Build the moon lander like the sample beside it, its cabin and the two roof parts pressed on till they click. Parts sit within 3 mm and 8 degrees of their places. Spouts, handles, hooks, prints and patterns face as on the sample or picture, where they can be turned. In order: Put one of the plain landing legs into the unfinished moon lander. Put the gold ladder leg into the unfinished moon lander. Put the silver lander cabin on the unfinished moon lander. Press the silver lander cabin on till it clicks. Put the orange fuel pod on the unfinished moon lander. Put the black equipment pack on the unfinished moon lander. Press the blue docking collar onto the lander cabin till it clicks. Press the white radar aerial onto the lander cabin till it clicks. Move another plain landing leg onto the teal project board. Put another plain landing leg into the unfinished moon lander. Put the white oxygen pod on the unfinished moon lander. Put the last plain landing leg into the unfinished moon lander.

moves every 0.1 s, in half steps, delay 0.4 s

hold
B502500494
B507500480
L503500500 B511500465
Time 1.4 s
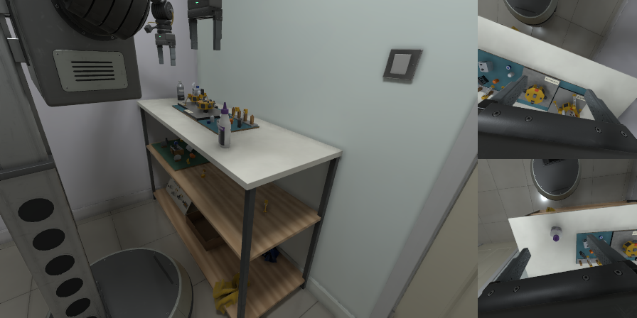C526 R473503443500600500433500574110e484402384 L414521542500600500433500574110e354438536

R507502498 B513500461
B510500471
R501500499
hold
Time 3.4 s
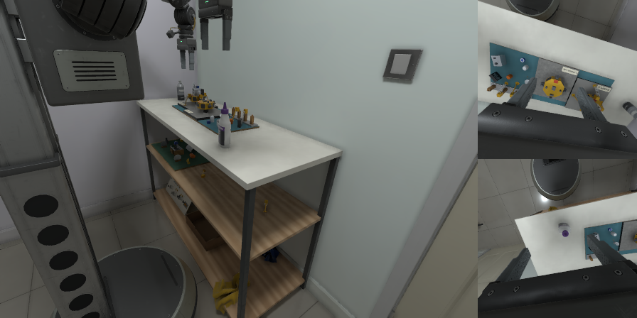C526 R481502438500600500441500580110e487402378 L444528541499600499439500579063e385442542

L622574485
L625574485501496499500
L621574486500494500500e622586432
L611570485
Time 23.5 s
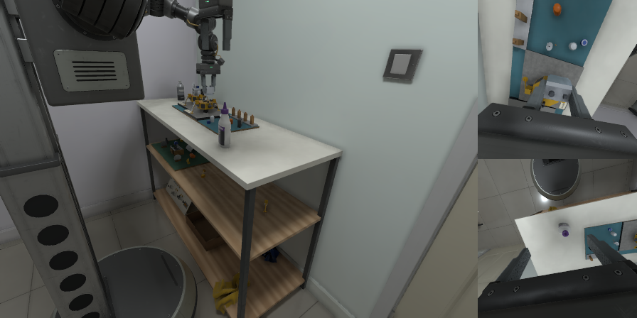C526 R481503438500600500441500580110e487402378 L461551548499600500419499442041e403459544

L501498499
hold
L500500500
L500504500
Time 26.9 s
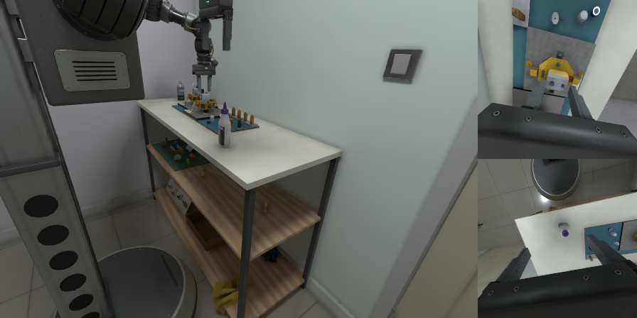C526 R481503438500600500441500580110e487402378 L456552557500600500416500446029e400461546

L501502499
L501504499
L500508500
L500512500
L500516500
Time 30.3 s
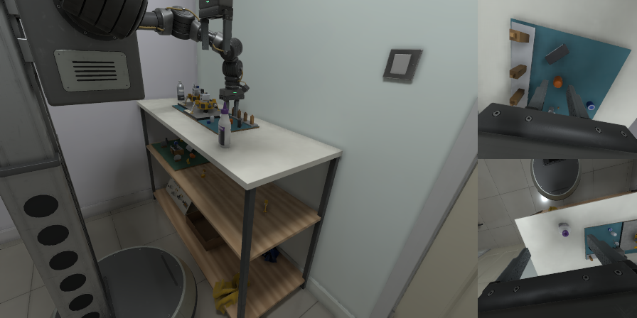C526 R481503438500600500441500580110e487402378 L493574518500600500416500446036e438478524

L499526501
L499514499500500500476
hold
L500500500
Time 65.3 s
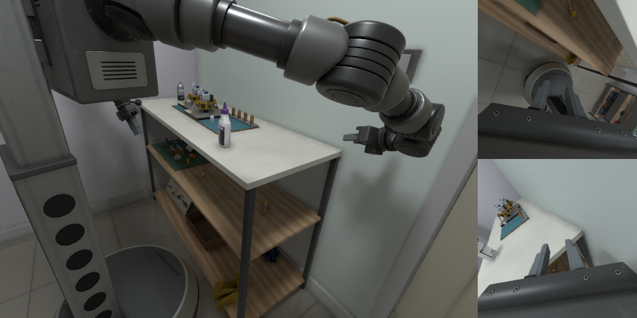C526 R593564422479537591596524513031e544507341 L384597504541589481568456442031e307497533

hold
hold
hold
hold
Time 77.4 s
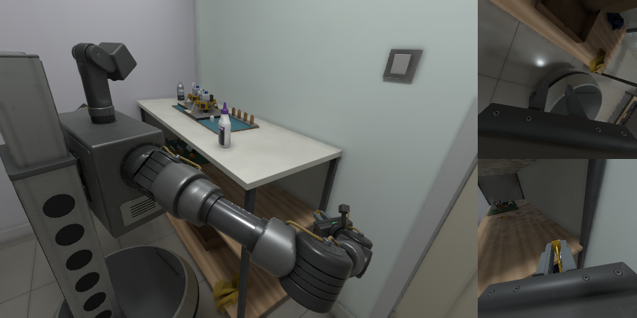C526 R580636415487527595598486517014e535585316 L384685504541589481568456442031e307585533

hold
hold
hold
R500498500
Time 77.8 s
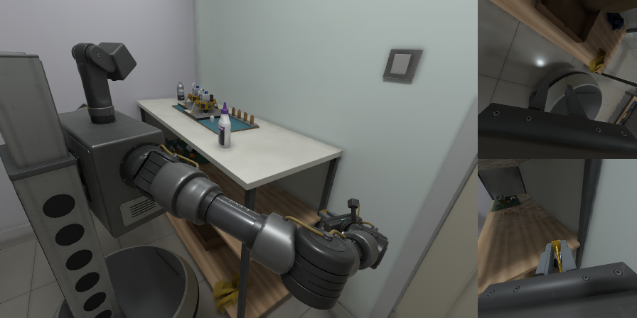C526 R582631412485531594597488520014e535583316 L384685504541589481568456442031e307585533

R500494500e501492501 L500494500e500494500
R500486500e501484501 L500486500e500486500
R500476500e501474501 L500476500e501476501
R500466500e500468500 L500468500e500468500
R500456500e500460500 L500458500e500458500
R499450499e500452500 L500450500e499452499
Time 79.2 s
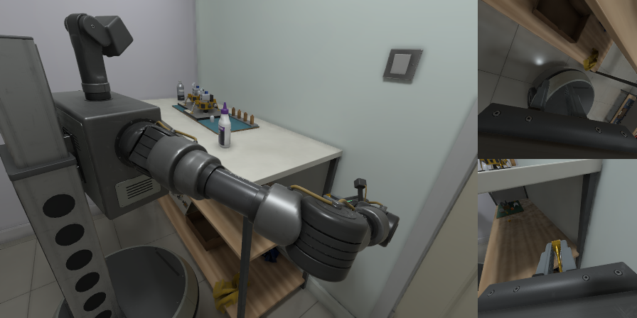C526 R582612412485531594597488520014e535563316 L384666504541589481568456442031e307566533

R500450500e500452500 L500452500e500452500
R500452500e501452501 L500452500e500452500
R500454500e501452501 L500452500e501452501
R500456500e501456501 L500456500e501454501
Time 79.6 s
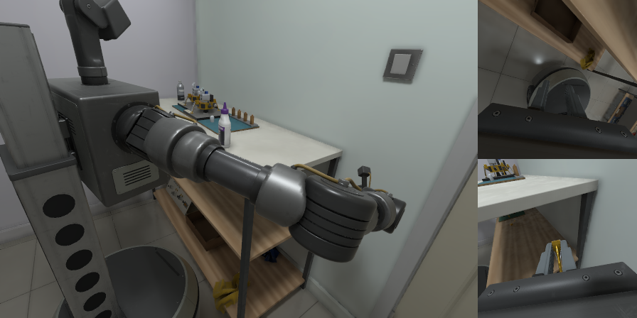C526 R582602412485531594597488520014e535553316 L384656504541589481568456442031e306556533

R500456500e500456500 L500456500e500456500
R500452500e500454500 L500454500e500454500
R500450500e500452500 L500452500e500452500
R500454500e500452500 L500454500e501452501
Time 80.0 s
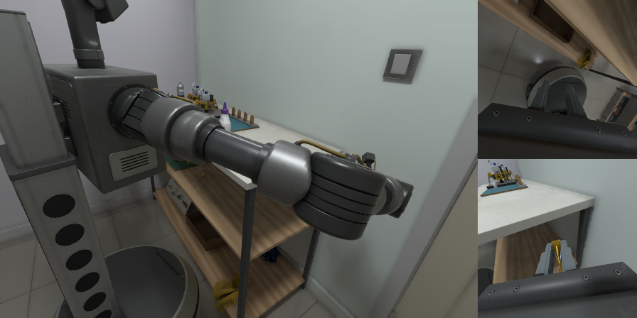C526 R582592412485531594597488520014e535543316 L384646504541589481568456442031e307546533

R500456500e500454500 L500454500e500454500
R500456500e500456500 L500458500e500458500
R500458500e500458500 L499458499e500458500
R499462501e501460501 L500462500e501460501
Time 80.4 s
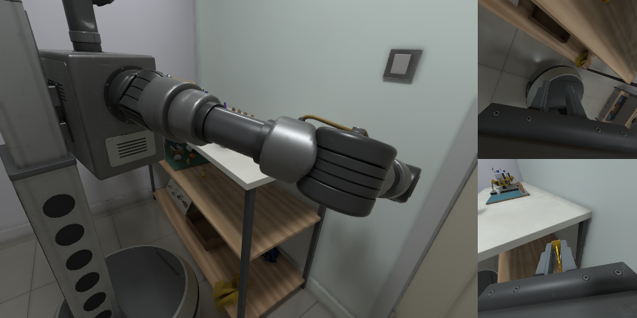C526 R582582412485531594597488520014e535533316 L384636504541589481568456442031e307536533

R500468500e500464503 L500468500e504464501
R499480499e500474503 L500480500e506474503
R499490499e500486500
L500498500
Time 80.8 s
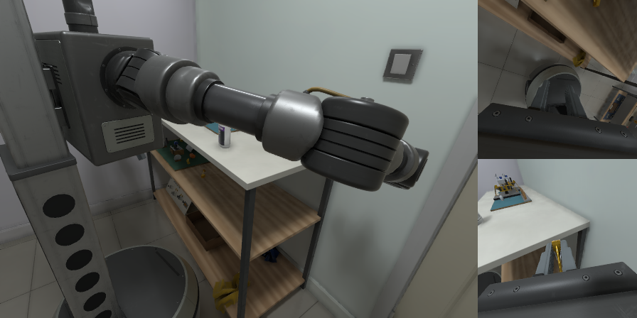C526 R582574412485531594597488520014e535525316 L384628504541589481568456442031e307527533

hold
hold
R500498500
hold
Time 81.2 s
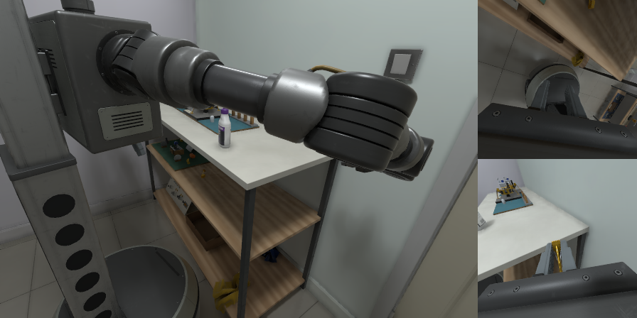C526 R582570412485531594597488520014e535521316 L384625504541589481568456442031e307524533

R499498501
R496498504
R488496513497498500500
R474494531494494497500
R460488550491490498500
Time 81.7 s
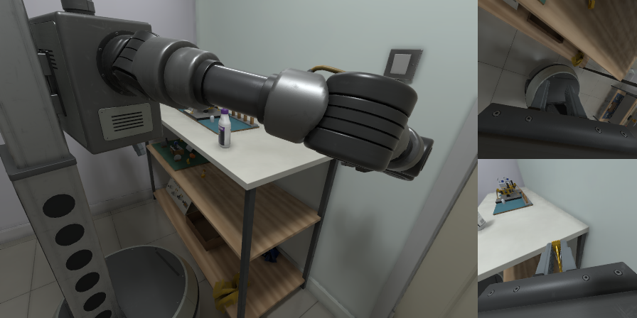C526 R582570412485531594597488520014e535521316 L384624504541589481568456442031e307524533

R445486566490488496500
R438482573487488496500
R435482576486486495500
R436480579486484495500
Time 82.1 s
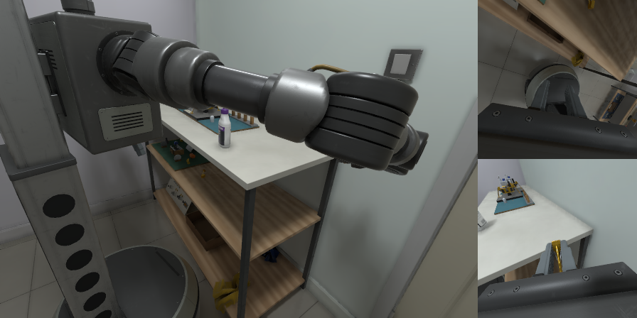C526 R577569418482534592596488524014e536521317 L384624504541589481568456442031e307524533

R437480581488484495500
R436482579490486496500
R434482578489486498500
R431484578489484498500
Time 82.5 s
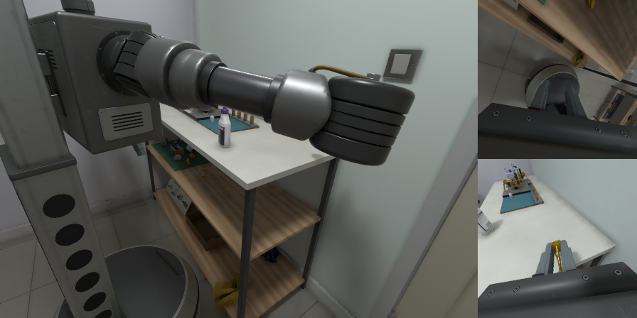C526 R564565434474543586593488534014e540522324 L384624504541589481568456442031e307524533

R431486578490484499500e524498574
R428490578492484500500
R428490572493484499500
R424494571493484499500
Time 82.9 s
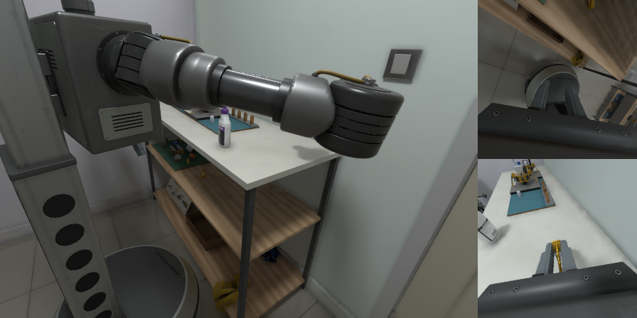C526 R551562450466551579589489545014e545524337 L384624504541589481568456442031e307524533

R422498573492484500500
R421500571493484502500
R421502569496484502500
R419508567496484502500
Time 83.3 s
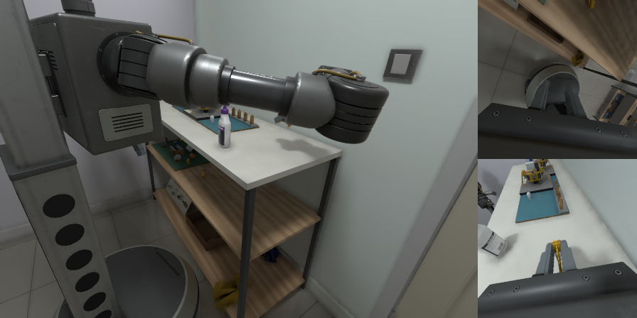C526 R536560465458555572583491555014e549524353 L384624504541589481568456442031e307524533

R418512566497484503500
R416514565496486504500
R415520563496486504500
R416526562497486503500
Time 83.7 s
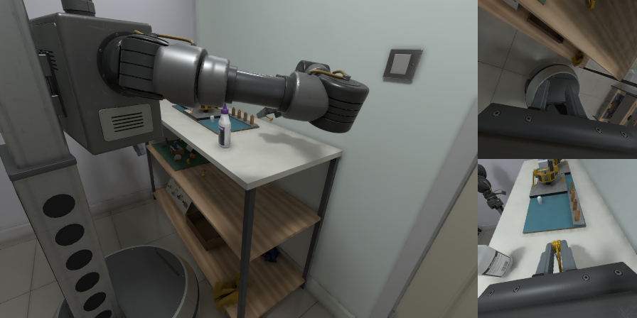C526 R519561479450558564576494565014e550526372 L384624504541589481568456442031e307524533

R416534559499488504500
R424540553499490504500
R437546542500492503500
R459542530501494501500
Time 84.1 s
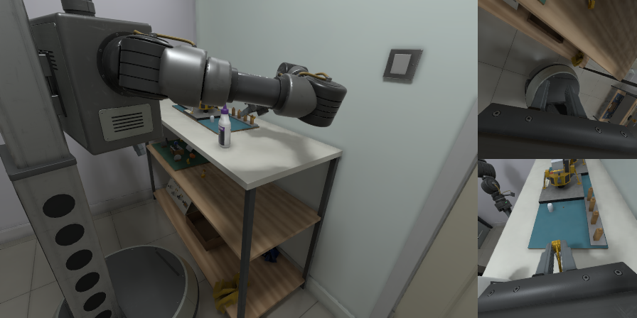C526 R502565493441558557569498573014e547529390 L384624504541589481568456442031e307524533

R479528516
R492516506
hold
hold
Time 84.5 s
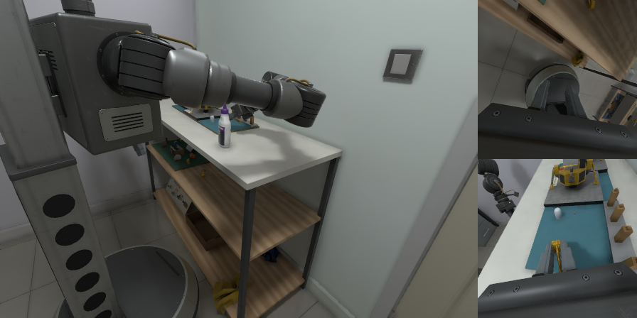C526 R489574502437557553564500577014e541534402 L384624504541589481568456442031e307524533

hold
hold
R501502499500502503500
R501504499499504504500
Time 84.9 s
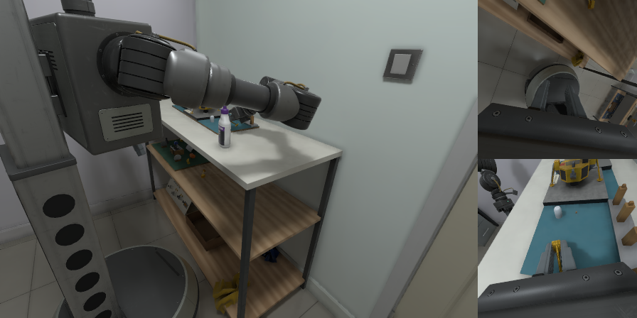C526 R488576503437556553564500577014e541536403 L384624504541589481568456442031e307524533

R501508499
R500508500
R500510500
R499510499
R499510499
R500508500
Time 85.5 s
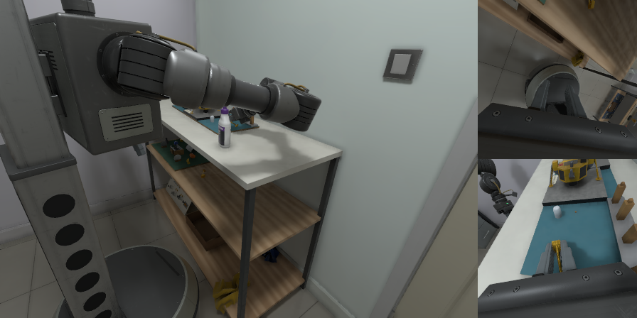C526 R488577502437555554565501576014e541537403 L384624504541589481568456442031e307524533

R500508500
R500508500
hold
hold
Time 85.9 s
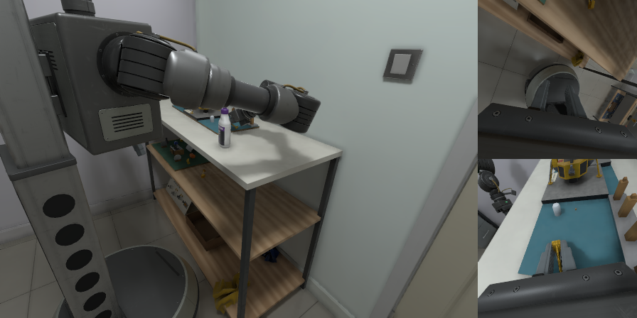C526 R488579502436555554565501576014e540538403 L384624504541589481568456442031e307524533

hold
R500500500500500500517 L503502500501500499500
L508508500504498498500
L521522500508496497500
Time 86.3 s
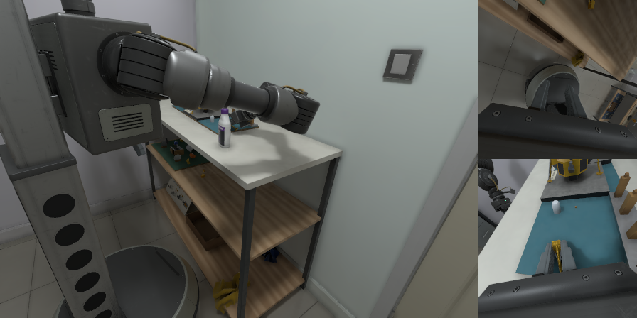C526 R488580502436555554565501576014e540539403 L384624504541589481568456442031e307524533

R500498500 L536534503514494494500
R501494499 L550546505521492489500
R501484499 L560550506526490489500
R505460494 L565552508529488489500
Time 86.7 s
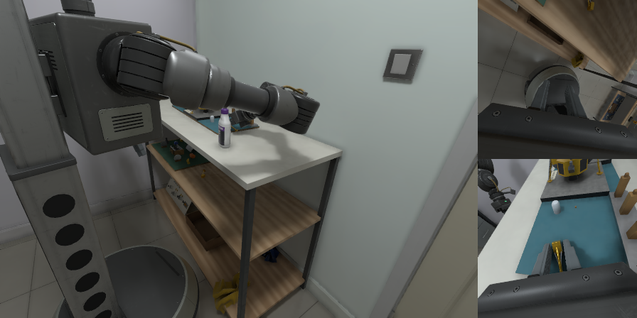C526 R488580502437555554565501576031e540539403 L386626504542589484568457441031e309526534

R514434488 L571548508531486490500
R529414478498502496500 L571544511529484492500
R541404467497504494500 L573538512531484493500
R555408455495506493500 L576536515531484493500
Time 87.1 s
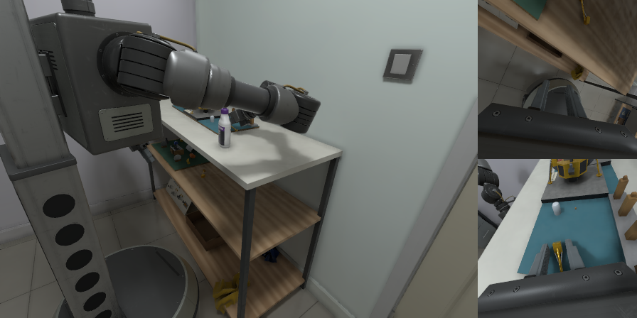C526 R488577502437555554565501576031e541537402 L397636506549587501569462439031e319539536

R561418445494508492500 L576532518532484494500
R568430438494508492500 L576528521532484494500
R572438433493508490500 L577526522531484496500
R575450427493510490500 L576522526532484497500
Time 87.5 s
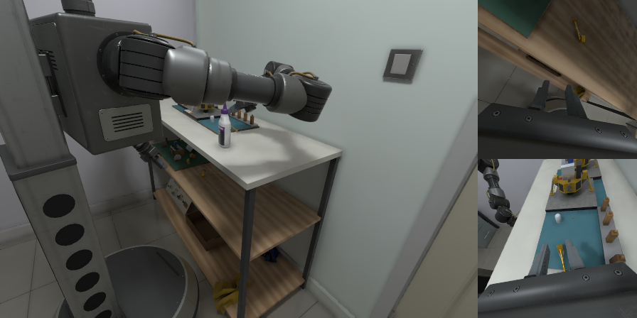C526 R496558496440558555568500574031e546525396 L412645508552582524574471439031e332558533

R576458426493510490500 L576520529532484497500
R576464423494510489500 L576518532531484499500
R574468422492510488500 L578516536531484499500e605542447
R576476420492512488500 L580514540531484499500
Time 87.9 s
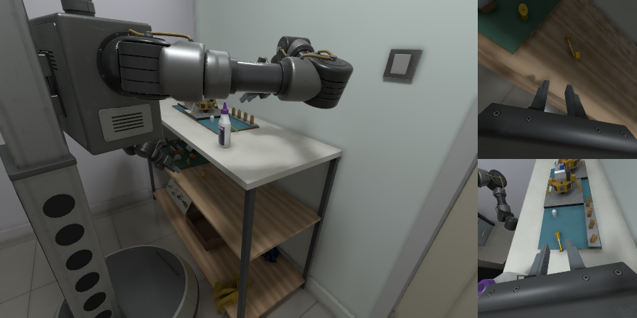C526 R511546482448565555572499569031e550514383 L428650513550573546580482443031e348576524

R574482422494512489500 L577512541528486499500
R563488428495510490500e494476435 L567508537525488499500
R551490441494508492500e493466445 L554506533521490500500
R531494463 L534504523513494501500
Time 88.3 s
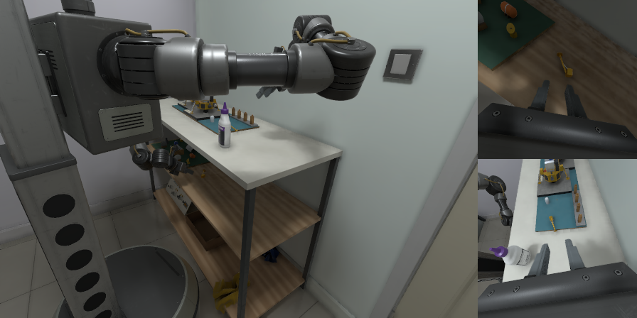C526 R527539466458571556578496563031e551507368 L443654519544561566586492449031e369585514

R516496482497502497500 L518502513507498501500
R505500494 L506502505
hold
hold
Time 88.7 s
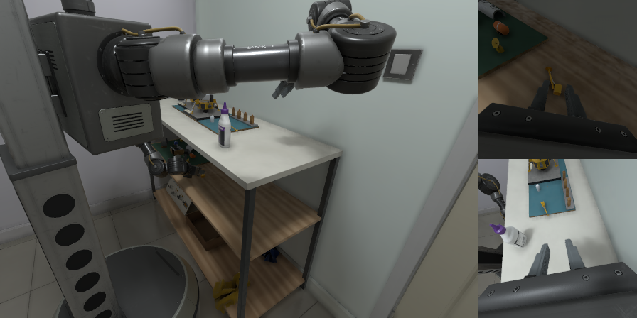C526 R537537454465575556581494559031e550502357 L454656526539551577589499455031e381589505

hold
hold
L500506500
L500514500
L500526497501500501500
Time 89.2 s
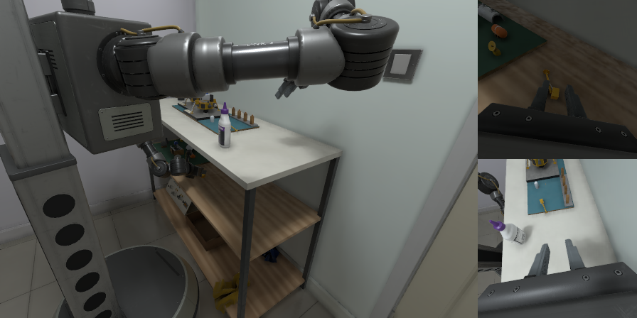C526 R538537453466576556581494558031e550501356 L455656526539550577589500455031e381589505

L501534499
L501530499
L500520500
L500508500500500500500
hold
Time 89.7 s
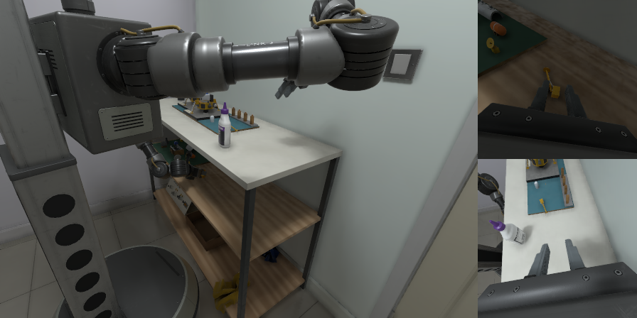C526 R538537453466576556581494558031e550501356 L455660526539550578589501455031e381591501

L499500499
L499500499500500500478
hold
L500500500
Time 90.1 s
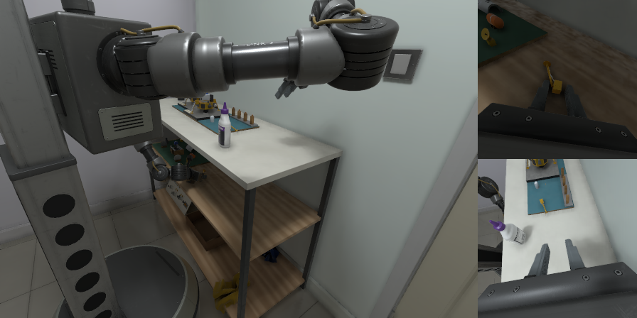C526 R538537453466576556581494558031e550501356 L455663526539549578589501455031e381592500

hold
hold
hold
L500500500500500500494
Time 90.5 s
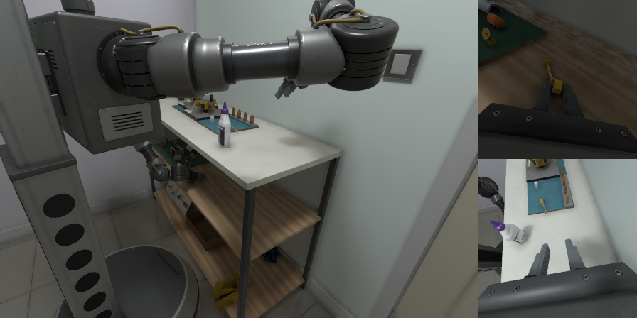C526 R538537453466576556581494558031e550501356 L455663526539549578589501455015e381592500

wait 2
L499494499
L497488497499500499500
L493474490496502496500
L484462479490506493500
L470454470482510487500
L462454465475512483500
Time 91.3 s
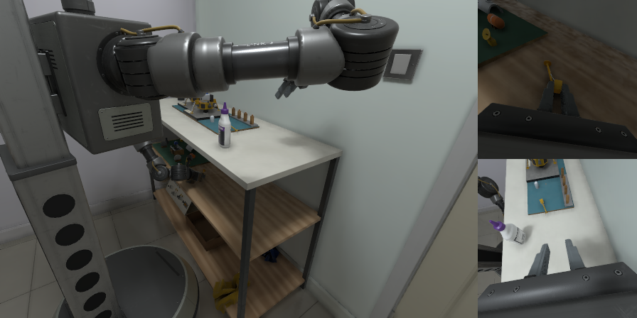C526 R538537453466576556581494558031e550501356 L455662526539550578589501455014e381592500

L456458465474512481500
L453462465471510481500
L450464465468510482500e423462551
L449464467465510482500e419454553
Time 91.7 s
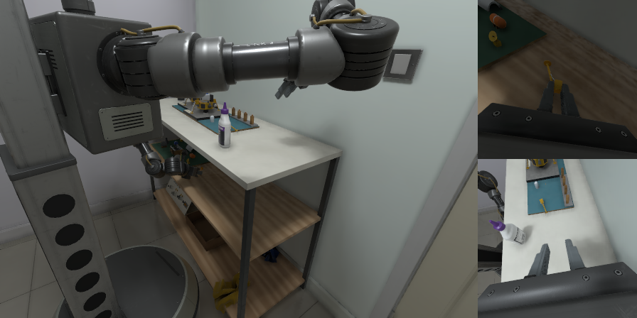C526 R538537453466576556581494558031e550501356 L450654520548555569586488450014e373588510

L446464470464510483500e416446553
L445466474463508485500
L445464477461508486500
L443464480461506486500
